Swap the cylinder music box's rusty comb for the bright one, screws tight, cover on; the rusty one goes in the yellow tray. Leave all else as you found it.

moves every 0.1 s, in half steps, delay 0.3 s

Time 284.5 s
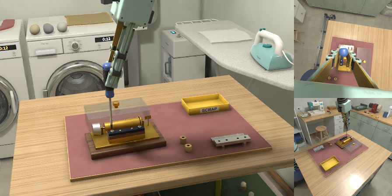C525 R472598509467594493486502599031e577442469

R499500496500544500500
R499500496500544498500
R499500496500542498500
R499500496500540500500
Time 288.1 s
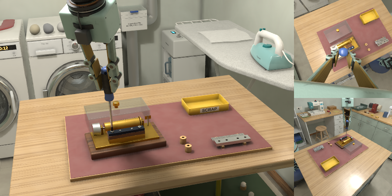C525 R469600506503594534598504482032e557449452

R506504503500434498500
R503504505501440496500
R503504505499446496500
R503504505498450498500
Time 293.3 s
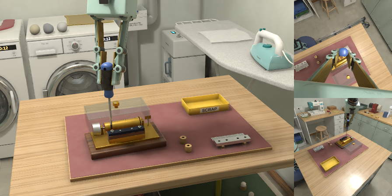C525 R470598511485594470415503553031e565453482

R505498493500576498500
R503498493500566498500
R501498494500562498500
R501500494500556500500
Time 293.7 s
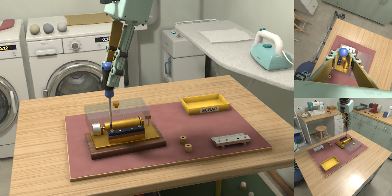C525 R472598510470594486465503594031e575444473

R501500496500550500500
R499498496500546500500
R499500496500544498500
R501500494500542498500
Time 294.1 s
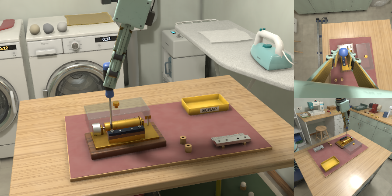C525 R472598509466594499507503600031e578440466

R499500496500542500500
R499500496500540500500
R499498496500540498500
R498500498500540498500
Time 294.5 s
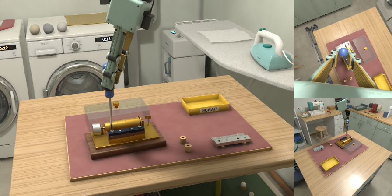C525 R472598508468594510538503592031e578439461

R498500498502542500500
R496500497502542500500
R497498495500540500500
R499500496500542500500
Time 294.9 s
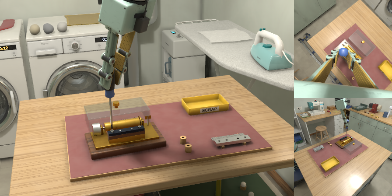C525 R472598507473594519564503577031e576439457

R496500497500548500500
R494500497500552500500
R494502497500554498500
R494502497502560500500
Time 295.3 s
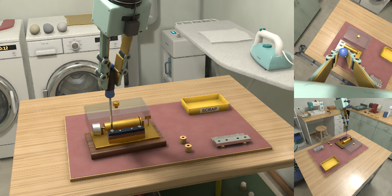C525 R471598506480594526585504552031e572441454

R494500497502568500500
R492500499500574500500
R492500500500582498500
R491502502500590498500
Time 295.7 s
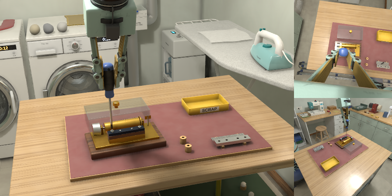C525 R470598506496594533600503503031e564445452

R489502504502594500500
R491502504502588500500
R495502503500572500500
R498506502500538500500
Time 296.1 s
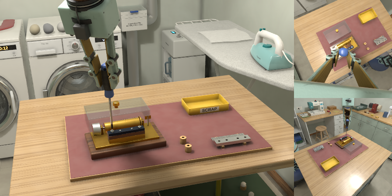C525 R468598506515594529584503447031e551454454

R500508502
R500510500500494502500
R502510498500490502500
R502508498500490500500
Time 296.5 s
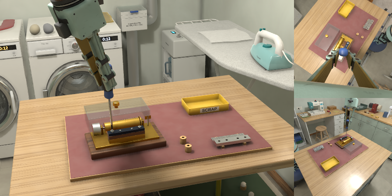C525 R467599507525594523563502422031e544460458

R500504498500488500500
R500506500500484500500
R502506500500476500500
R502506498500458500500
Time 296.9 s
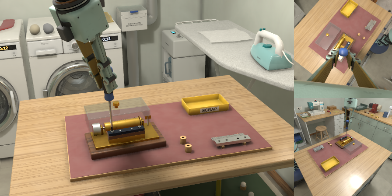C525 R467600506522594525570503428031e546459456

R504506499500440500500
R508506500500422500500
R508506500498414500500
R508506500498414498500
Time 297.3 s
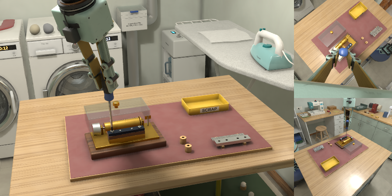C525 R468600506513594531587504451031e551454453

R508506501498420498500
R507504503499428496500
R505504505499434496500
R504504503499440496500
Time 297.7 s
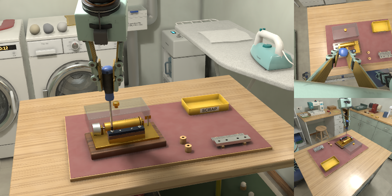C525 R470600506492594533599504513031e564445451

R506504503500446498500
R503504505500450498500
R503504505500456498500
R501504504500458498500
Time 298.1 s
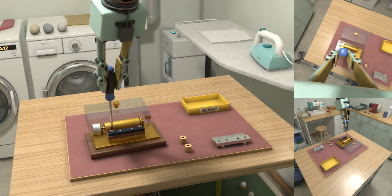C525 R471600506478594526583504556031e571441454

R501504504500460498500
R501504504500462498500
R499504504500462498500
R501504504502462498500
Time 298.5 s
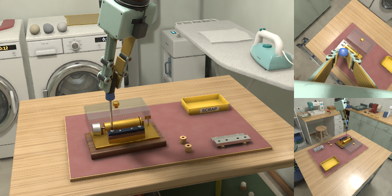C525 R472600507471594518560504580031e575440458

R499504504502462498500
R499504504500462498500
R499504504500460498500
R499504504502458498500
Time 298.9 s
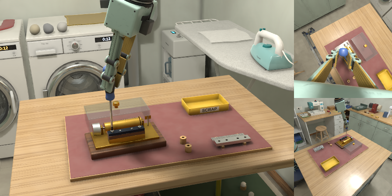C525 R472600508467594509535503594031e577440462

R501504504502454498500
R499504504502450498500
R499504506500444498500
R497504506502438500500
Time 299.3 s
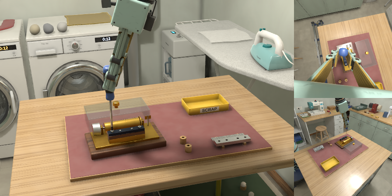C525 R472600509466594498503503600030e577441467

R497504506502432500500
R495504505502422500500
R493504505502416500500
R491504504502412500500
